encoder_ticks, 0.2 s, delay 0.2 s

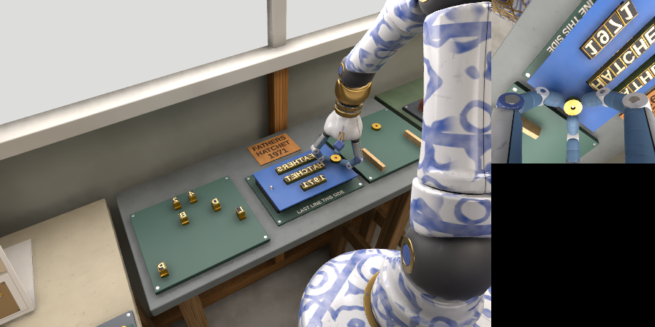R joints 54 29 9 114 0 39 -36, 354 -283 27, 3 8 -100, 98 -18 2, 30, tips 0 -24 133, 20 11 133, -20 11 132. Torso joints 528. Base. Camera 89 346 665, 49 -53 -69, -78 -63 -6
2668,2378,2154,3349,2050,2493,1635,30,0,-24,133,20,11,133,-20,11,132,528,0,0,2048

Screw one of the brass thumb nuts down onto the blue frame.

2789,2395,2300,3348,1938,2499,1130,30,0,-23,132,20,11,132,-20,11,132,528,0,0,2048
